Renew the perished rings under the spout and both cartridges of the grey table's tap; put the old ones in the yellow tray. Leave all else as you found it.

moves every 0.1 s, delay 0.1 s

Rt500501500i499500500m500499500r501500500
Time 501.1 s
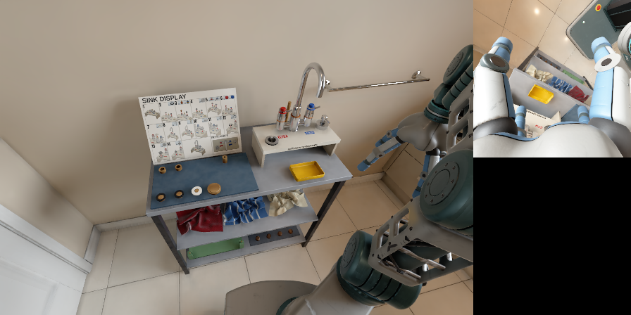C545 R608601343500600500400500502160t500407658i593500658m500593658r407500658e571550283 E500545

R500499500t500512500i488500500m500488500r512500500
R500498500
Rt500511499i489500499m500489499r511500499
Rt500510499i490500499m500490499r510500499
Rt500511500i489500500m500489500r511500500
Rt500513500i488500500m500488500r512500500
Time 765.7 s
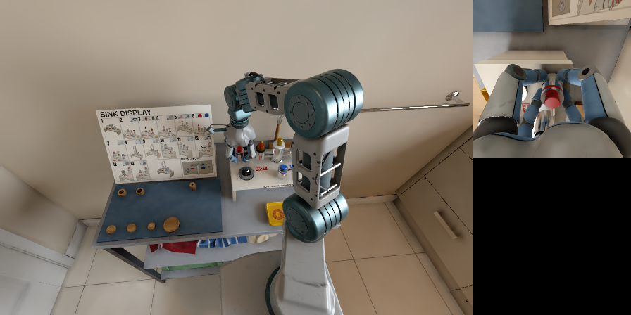C550 R502648379500600500566500576032t500476657i525500658m500527657r474500657e535551323 E495550

hold
Rt500514494i478500489m500479490r522500490
Rt500513494m500480490r521500490
Ri479500489
R500498500
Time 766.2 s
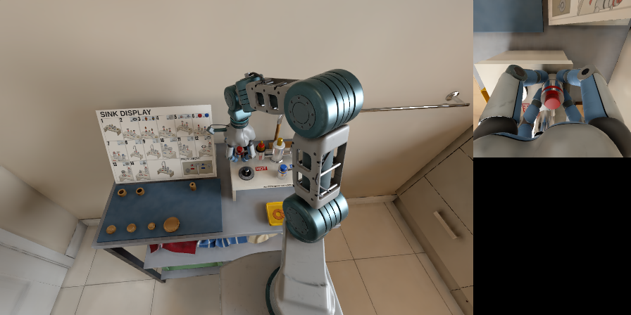C550 R502649379500600500566500576030t500477657i524500657m500526657r475500657e535551324 E495550

R500490500
R500481500
R501473499
R503467499i477501489m500479490r522501489
R508461499t500516493i474501487m500476488r525501487
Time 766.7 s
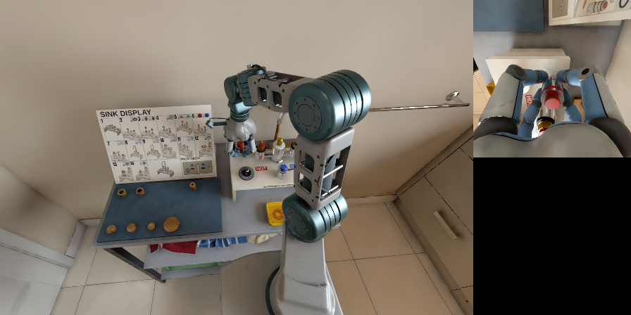C550 R502640379500600500566500576030t500477657i524500657m500526657r475500657e536550321 E495550

R514458499t500518491i472501484m500473486r528501485
R523459498t500519491i470501483m500472485r529501484
R529465498i471501483r529501484e519498488
R534479497i471501483r529501484
R534494497
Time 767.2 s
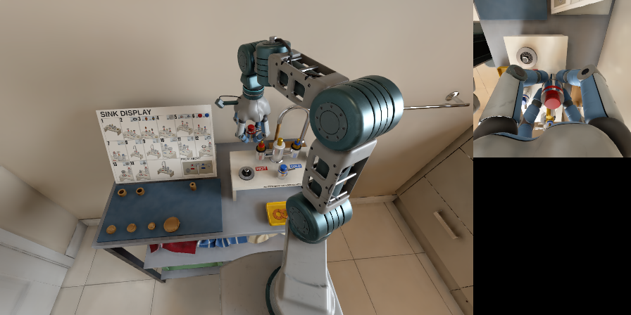C550 R513620378500600501566500576029t500477657i524500657m500526657r475500657e543549314 E495550

R524509498
R512518499500500500500
R504519500
R501514500
R500507500
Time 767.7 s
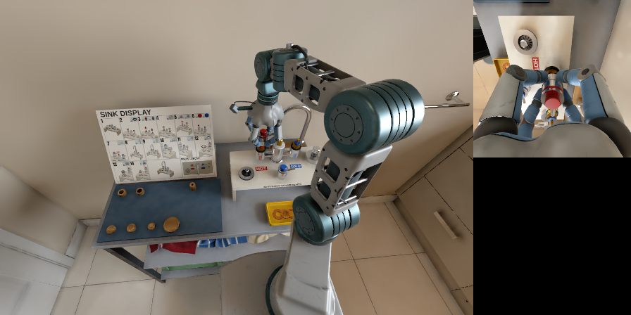C550 R522625377500600500565500576029t500477657i524500657m500526657r475500657e548548311 E495550

Ri471501483r529501484
Ri471501483r529501484
Ri471501483r529501484
Ri471501483r529501484
R500501499i471501483r529501484
R499502499i471502483r529502484
R499503500i471502483r529502484
R500504500i471502483r529502484
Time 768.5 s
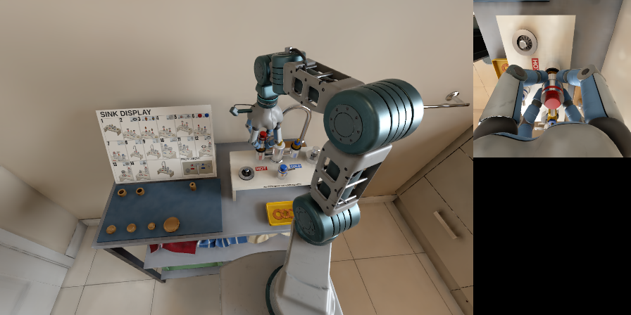C550 R521628377500600500566500576029t500477657i524500657m500526657r475500657e548548311 E495550

R500505500i471502483r529502484
R500505500i471502483r529502484
R500503500i471502483r529502484
Ri471502483r529502484
Ri471502483r529502484
